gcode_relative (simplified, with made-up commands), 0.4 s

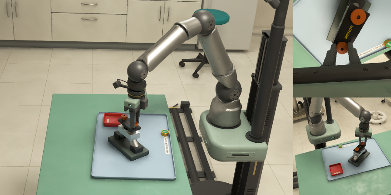R 487 264 146, 0 0 -100, -49 -87 0, 25. Camera 662 1833 1106, -12 -87 -47, -99 10 6

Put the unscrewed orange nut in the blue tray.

G91 G1 X0.2 Y0.0 Z0.3 A0.0 B0.0 C46.1 S0.0
